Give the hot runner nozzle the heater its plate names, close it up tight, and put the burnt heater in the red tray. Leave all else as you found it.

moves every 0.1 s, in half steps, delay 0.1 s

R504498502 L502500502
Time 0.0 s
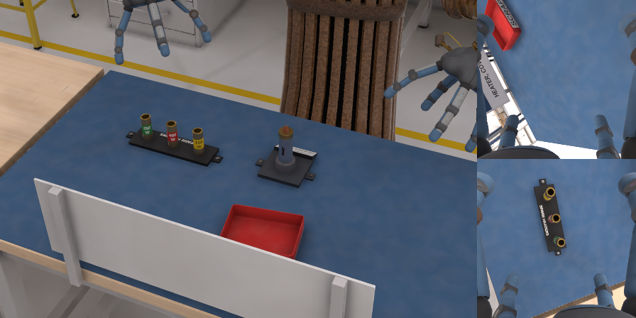C540 R445757663521587456403512477195t500390679i609500679m500609679r391500679e401680793 L599771604445581478512533593195t500610679i610500679m500390679r390500679e623745718

Ri503500499r497500499
Ri513500494r487500494
Ri523500489r477500489 L504498500
Ri526500486r474500486
Ri521500486r479500486
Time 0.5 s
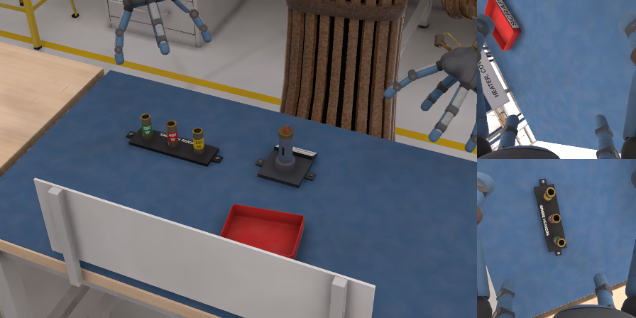C540 R445757663521587456403512477195t500390679i631500669m500609679r369500669e401680793 L599771604445581478512533593195t500610679i610500679m500390679r390500679e623745718

Ri514500489r486500489
Ri505500495r495500495
Ri505500496r495500496
Ri506500495r494500495 Lt500499500i499500500m500501500r501500500
R510506501500504502500t500506500m500494500 L497500506494508497500t500494500i494500500m500506500r506500500
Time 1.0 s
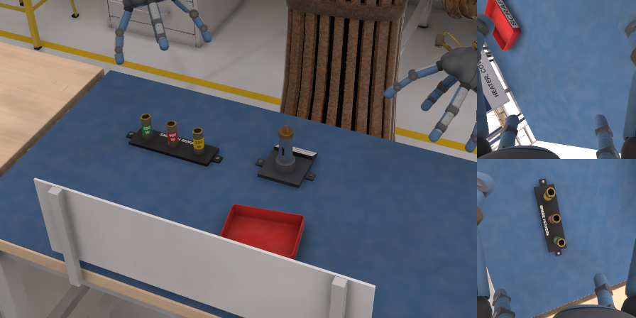C540 R445757663521587456403512477195t500390679i642500661m500609679r358500661e401680793 L599771604445581478512533593195t500610679i610500679m500390679r390500679e623745718

R522518503500512504500t500512500m500489500 L489500511485520492500t500488500i488500500m500512500r512500500
R538532504497522508500t500511500m500489500 L478498516475532487500t500489500i488500500m500512500r512500500
R550546506495530509500m500498500 L469498521468546482500t500492500i489500500m500511500r511500500
R560554505491536511500t500506502i498500501m500487503r502500501 L465498524462554477500t500495500i489500500m500511500r511500500
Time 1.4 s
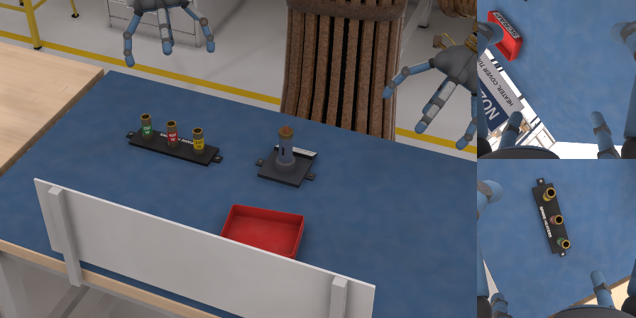C540 R452765663510587452401507492176t500403679i646500658m500598679r354500658e408693794 L594771607448582477538547580172t500596679i595500679m500405679r405500679e621746722

R566558506489540511500t500496500i500500499m500498500r500500499e590616508 L463498524463556475500t500495500i489500500m500511500r511500500
R564556503489540511500t500499499i501500499m500498499r499500499e569584494 L463498524463558475500t500494500i489500500m500511500r511500500
R558552503487536509500t500501499e545554481 L463500524463560475500t500492500i489500500m500511500r511500500
R546542503489526507500t500515501i497500503m500481501r503500503e536542484 L461500524465558474500t500492500i489500500m500511500r512500500
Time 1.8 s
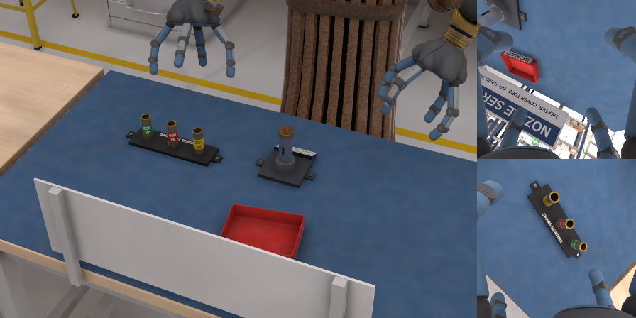C540 R464777663489582444402501521172t500403679i646500657m500595679r354500657e423712794 L586771612453584475576554538151t500589679i582500679m500418679r418500679e618746728

R532528504493518505500t500502500i500500501m500500499r500500501e535536492 L461498524465558474500t500491500i488500500m500512500r512500500
R518514504496510504500m500504499e527524497 L461498526465560474500t500491500i488500500m500512500r512500500
L461498526467560474500t500491500i488500500m500512500r512500500
R504500502500500500500 L461498526469560472500t500491500i489500500m500511500r511500500
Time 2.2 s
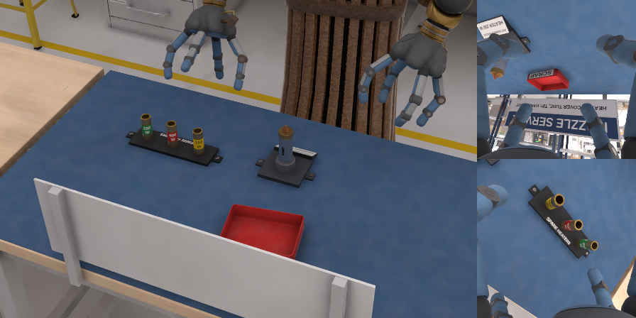C540 R468781663482580442404500529166t500406679i646500658m500592679r354500658e428717793 L578771616458586472591542492128t500579679i569500679m500431679r431500679e616747733

L463498524469560472500t500491500i495500500m500505500r505500500
L461500524469562472500t500489500i496500500m500504500r504500500
L463500524471562472500t500488500
R502498502 L463498524471562470500t500496499i490500498m500510498r510500498
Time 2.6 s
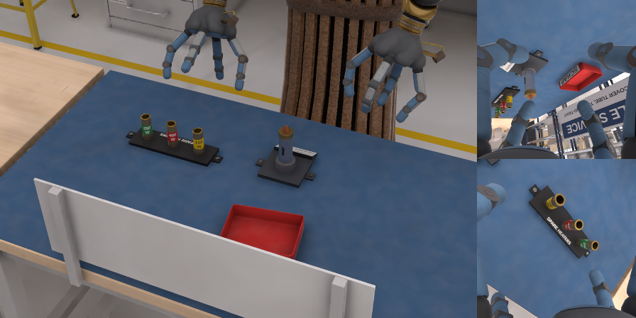C540 R468781663482580443404500529169t500405679i645500658m500594679r355500658e428718793 L569771622463588470580514442108t500566679i562500679m500438679r439500679e614747737

L463498526473562471500t500486497i475500494m500525494r524500494
L463498526475560473500t500496499i496500499m500504499r504500499
L465498522477556473500t500500501i509500502m500491502r491500502
L474498519480546478500r486500503
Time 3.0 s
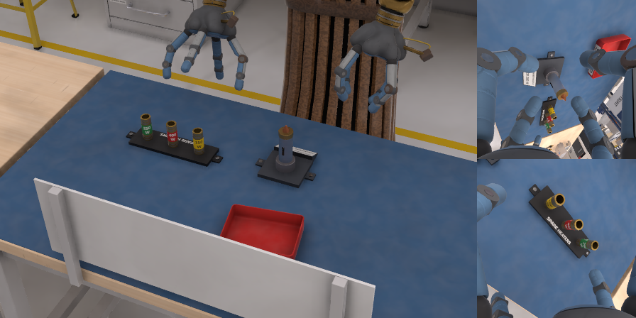C540 R468781663482580443404500529169t500405679i645500658m500594679r355500658e428717794 L560771627469590468545484412084t500556678i548500677m500452677r452500677e613747740

L482498514486532484500
L491500507493518491500
hold
hold
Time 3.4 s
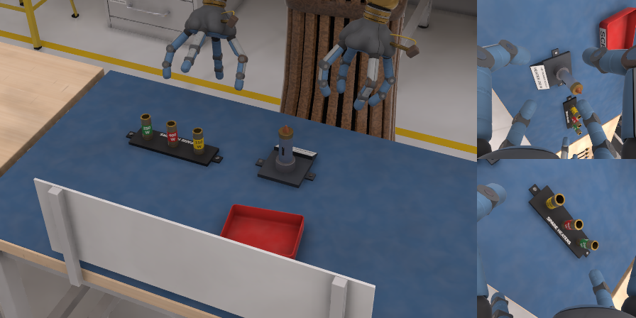C540 R468781663482580443404500529169t500405679i645500658m500594679r355500658e428717793 L557771629472590467522473406099t500559679i560500679m500440679r441500679e613747742

L502498502
hold
hold
R504496504 L504498504
hold
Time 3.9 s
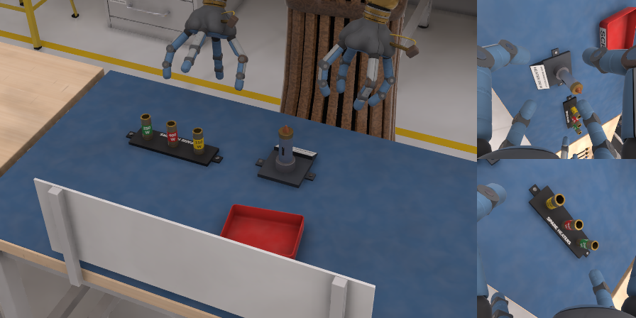C540 R468781663482580443404500529169t500405679i645500658m500594679r355500658e428717794 L556771629471590467523473406099t500559679i560500679m500440679r441500679e613747742

R504498502 L504498502
hold
hold
Rt500505500m500497500 L480504496503512492500t500496500i496500500m500504500r503500500
Rt500511500m500491500 L455510491504524482500t500491500i491500500m500509500r509500500
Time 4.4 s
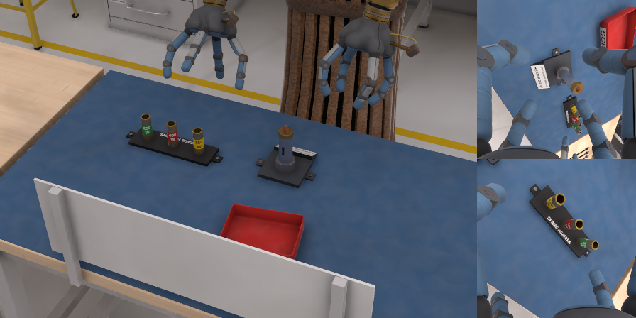C540 R468781664482580443404500529169t500405679i645500658m500594679r355500658e428717794 L556771629472590468522473406099t500559679i560500679m500440679r441500679e613747739

Rt500513500m500488500 L433518486509536475500t500488500i488500500m500512500r512500500
Rt500508500m500488500 L418522482511544471500t500488500i488500500m500512500r512500500
Rt500504500m500488500 L412522480514546469500t500487500i488500500m500512500r512500500
Rt500503500m500488500 L414522482515548472500t500487500i488500500m500512500r512500500
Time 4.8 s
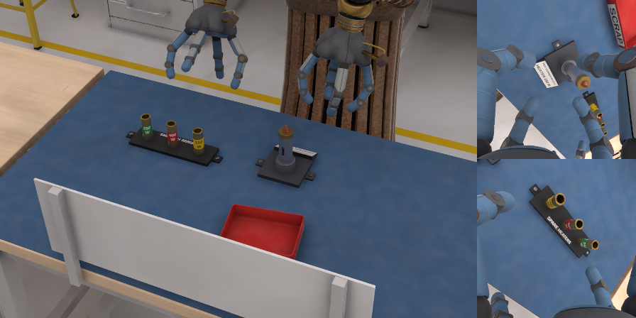C540 R468781663482580443404500529143t500418679i645500658m500581679r355500658e428717794 L540776626483597481488479403072t500545679i547500679m500453679r453500679e609744714

Rt500505500m500488500 L419522485517546478500t500494500i489500500m500511500r511500500e464456375
Rt500507500m500488500 L429524488516544482500t500495500i494500500m500506500r505500500
Rt500508500m500488500 L449534490514542487500t500498499i499500499m500501499r501500499
Rt500508500m500488500 L464546496509542493500t500493498i493500497m500507497r506500497
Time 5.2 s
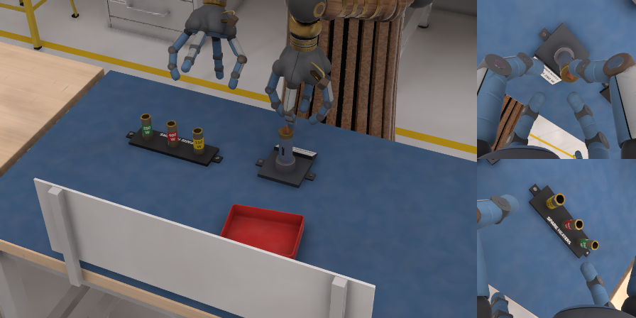C540 R468781663482580443404500529125t500423679i645500658m500569679r355500658e428717794 L524781623497600495456494410052t500536679i536500679m500464679r464500679e602736694

Rt500510500m500488500 L482546498504534498500t500499500i498500500m500502500r501500500
Rt500511500m500488500 L496536502502522502500t500498499i496500499m500504499r503500499e505496489
Rt500512500m500488500 L504520502500510504500t500493497i489500496m500511496r511500496e509500493
Rt500512500m500488500 Lt500502501i501500501m500499501r500500501
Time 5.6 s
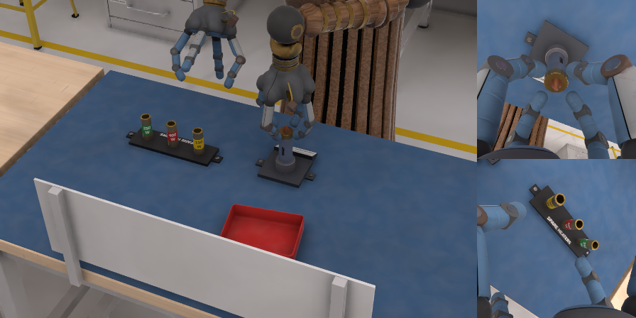C540 R468781664482580443404500529099t500436679i645500658m500554679r355500658e428717794 L519790622501600500435501424045t500532678i533500678m500467678r466500678e599732687

Rt500513500m500488500 L504500502500500502500
Rt500513500m500488500
Rt500513500m500494500
Rt500513500m500495500 L502498502
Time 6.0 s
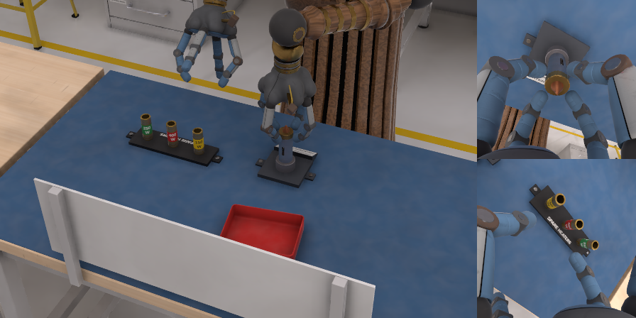C540 R468781664482580443404500529068t500452679i645500658m500540679r355500658e428717794 L519792622500600500434500425046t500533679i533500679m500467679r467500678e600733687

Rt500504498m500494498
Rt500502500m500499500 Lt500498500i498500500m500502500r501500500
Rt500503500m500499500 L502500500t500494500i495500500m500505500r504500500
Rt500515495i499500501m500482492r501500501 Li495500500m500505500e501492488
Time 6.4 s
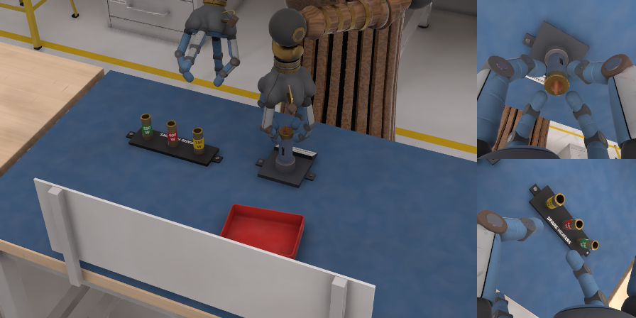C540 R468781664482580443404500529052t500461678i645500658m500534678r355500658e428717794 L519791622500600500434500425047t500533679i533500679m500467679r467500679e600733687

Rt500501500i501500499m500500501r499500499 L500500500t500494500i495500500m500505500r504500500
Rt500501500i501500499m500499500r499500499 Lt500494500i495500500m500505500r504500500
Rt500496503m500508504 L502498502500492500500t500494500i495500500m500505500r504500500e501496490
Ri502500498r498500498 L504498502500480500500t500497500i499500500m500501500r505500500e503496492
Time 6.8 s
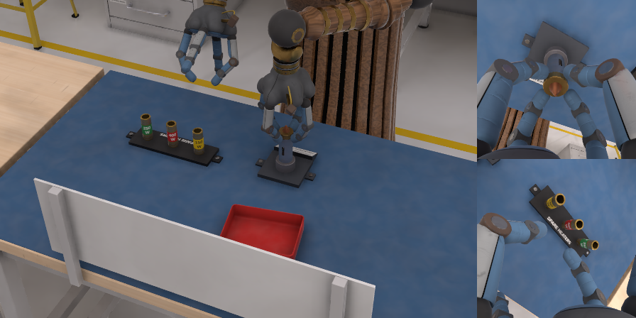C540 R468781663482580443404500529043t500467678i644500659m500530677r356500659e428717794 L519792622500600500435500424032t500525679i527500679m500473679r472500679e601732686

Rm500503501 L504498502500464500500t500500499r505500500
L504498502500452500500r505500500
L504498502500438500500t500487494i484500492m500516492r513500493
L504498500500424500500t500475486i467500480m500533480r529501481
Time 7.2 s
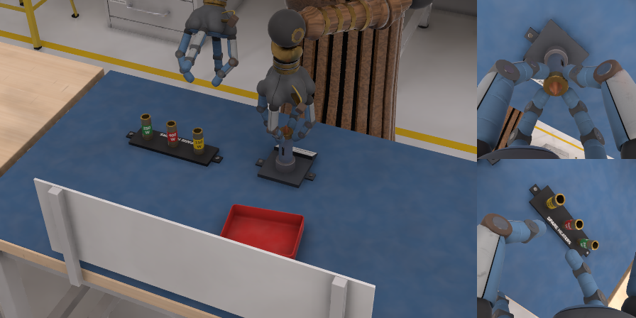C540 R468781664482580443404500529046t500467679i644500659m500533679r356500659e428717794 L519792622500600500455500411033t500526680i527500680m500473680r475499680e600732686

L504498500500414500500t500465478i454499466m500545467r542501467
L502498502500406500500t500466477i455500466m500545466r543501467
L502496502500402500500t500467478m500545467r542501468
L502496504500402500500
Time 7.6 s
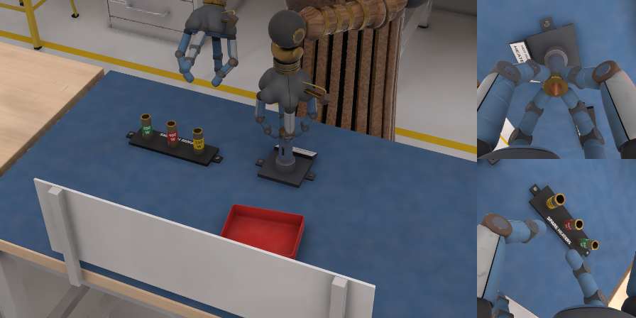C540 R468781663482580443404500529046t500467679i644500659m500533679r356500659e428717794 L519792621500600500519500402027t500523679i524500678m500475678r477499678e597733690

L502496504500402500500i456501467m501545467
L502496504500402500500
L502496504500402500500
L502496502500402500500
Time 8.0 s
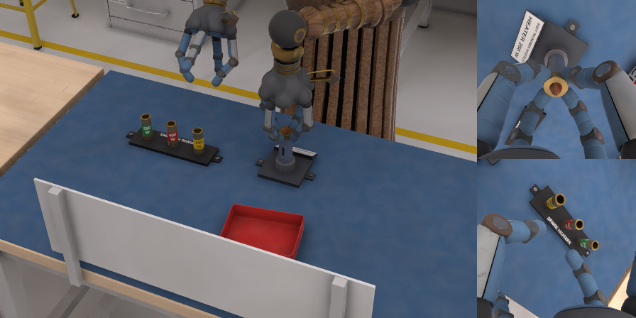C540 R468781663482580443404500529046t500467679i644500659m500533679r356500659e428717794 L519792622500600500587500450027t500523679i524500678m500476678r477500678e594734694

L500496502500402500500
L500496502500402500500
L500496502500400500500
L500496502498400502500
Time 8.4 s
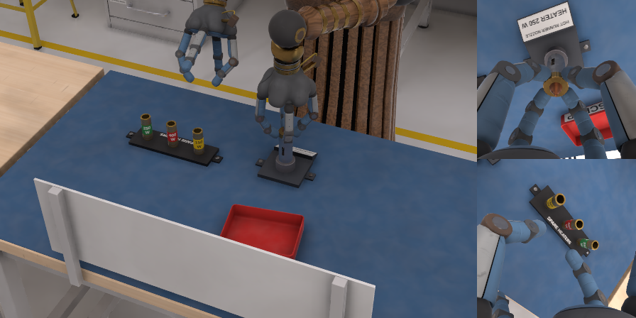C540 R468781664482580443404500529046t500467679i644500659m500533679r356500659e428717794 L519792622500600500599500515027t500523679i524500678m500476678r477500678e592735695

L500496502498402502500
L500496502500402500500
L500496502500402500500
L500496502500402502500
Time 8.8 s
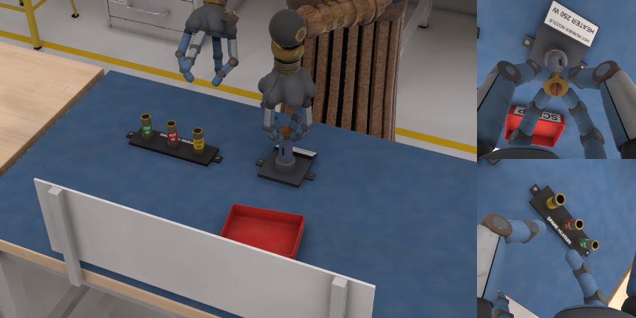C540 R468781664482580443404500529046t500467679i644500659m500533679r356500659e428717794 L519792622500600500553500585027t500523679i524500678m500476678r477500678e588735699

L500496500500404502500
L500496500500410500500
L500496500498416500500
L500496500498416500500i456501468m502544468r542501467
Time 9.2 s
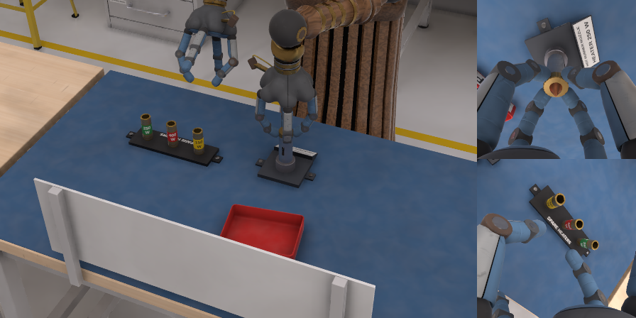C540 R468781664482580443404500529046t500467679i644500659m500533679r356500659e428717794 L519792622500600501492499600027t500523679i524500678m500476678r477500678e587735700

L500496500500410500500
L500496500500404502500
L500496500498402500500
L502496500498400500500
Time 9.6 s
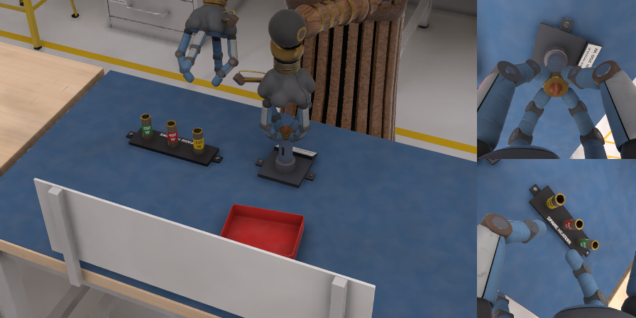C540 R468781664482580443404500529046t500467679i644500659m500533679r356500659e428717794 L519792622500600500423500564027t500523679i524500678m500476678r477500678e584735703

L502496500500400500500
L502496500500402500500
L502496500500402500500
L502496500500402500500
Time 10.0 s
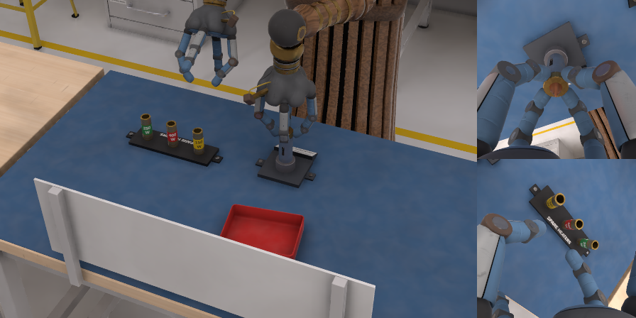C540 R468781664482580443404500529046t500467679i644500659m500533679r356500659e428717794 L519792622500600500400500492027t500523679i524500678m500475678r477500678e581735705

L502496500500402500500
L502496500500406500500
L502496502498440500500
L504496502498478500500
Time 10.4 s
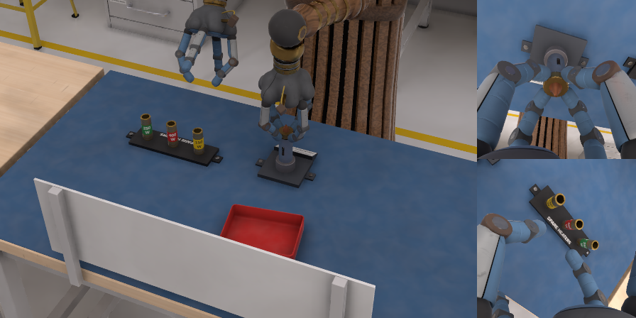C540 R468781664482580443404500529046t500467679i644500659m500533679r356500659e428717794 L519792622500600500426500433027t500523679i524500678m500475678r477499678e579735706

hold
hold
L504496502500502500500t500473484i463502476m502537476r536502475
L502496502502504500500t500489495i485501493m501515493r515501493
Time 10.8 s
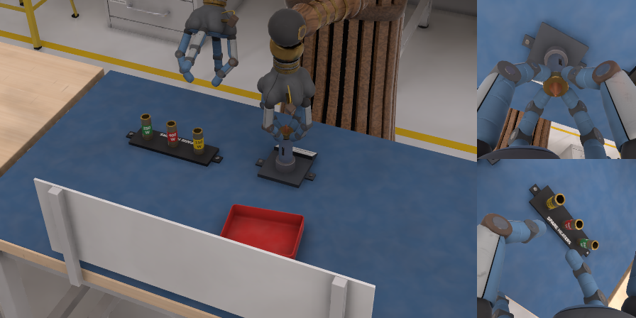C540 R468781663482580443404500529046t500467679i644500659m500533679r356500659e428717794 L519792622500600500433500426027t500523679i524500678m500476678r477500678e579735707

L502496500502506500500t500501500i500500501m500500501r500499500
L504498500500510500500i501500500m500499500r499500500
L504498502500524500500t500501499i501500499m501499499r499500499
L502500502500542500500t500501499i502500499m501499499r499500499
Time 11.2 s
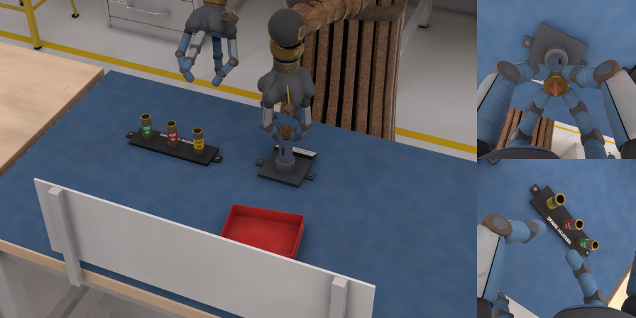C540 R468781664482580443404500529046t500467679i644500659m500533679r356500659e428717794 L519791622500600500427500431032t500525679i526500680m500473680r474500679e579735706

L502500502500566500500t500505499i504501499m501496499r496499499
L504498500500586502500t500508500i507501500m500493500r493500500
L504498500500594502500t500505500i505500500
L504498502500596500500i502500500m500498500r497500501
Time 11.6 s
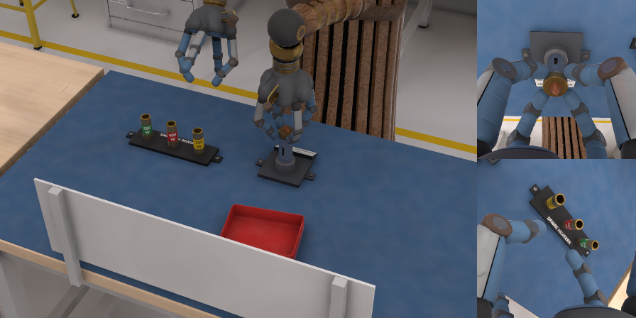C540 R468781664482580443404500529046t500467679i644500659m500533679r356500659e428717794 L519791622500600500404500471041t500530679i530500678m500470678r471500678e580735705

L504498502500596500500
L502498502500594500500m500501500
L502498502500594500500
L502498500500596500500
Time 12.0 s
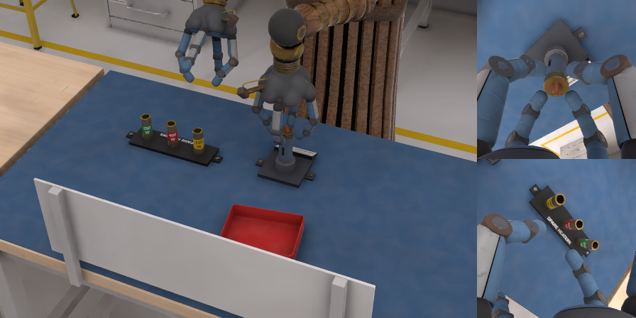C540 R468781664482580443404500529046t500467679i644500659m500533679r356500659e428717794 L519791622500600500410500543045t500532679i533500679m500467679r468500679e583735703

L502498500500596502500
L502498500500594502500
L504498502500594500500
L504498502500596500500
